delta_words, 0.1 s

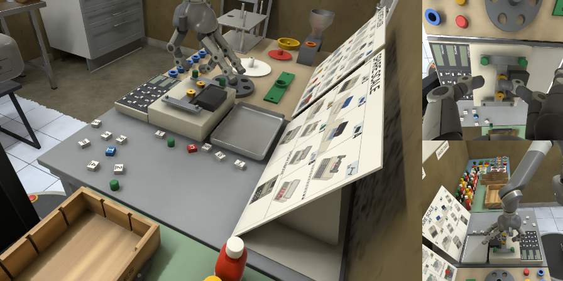R -20 348 744, 5 100 -2, 89 -6 -45, 26, tips 0 -29 164, 30 124 157, 0 21 161, -30 124 157. Camera 470, 4 63 78, 100 -7 0

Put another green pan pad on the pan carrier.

R left 22 up 4 near 48 tipaway 0 close 4t500504495i500500500m500500499r500500500
